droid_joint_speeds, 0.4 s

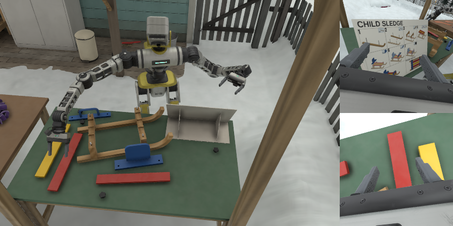R joints 78 64 -84 42 -84 45 -9, 575 -645 139, 59 -17 -79, -27 -96 1, 80. L joints -21 40 59 108 124 -90 121, 317 404 264, 59 -78 -19, -80 -60 -3, 110. Torso joints 334. Base. Camera 1550 -228 1318, -70 15 -69, 18 98 2

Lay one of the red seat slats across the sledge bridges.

[-0.16, 0.11, -0.05, 0.18, 0.02, 0.04, 0.09, 0.27, 0.00, 0.00, 0.00, 0.00, 0.00, 0.00, 0.00, 0.00, 0.000, 0.000, 0.000, 0.000]
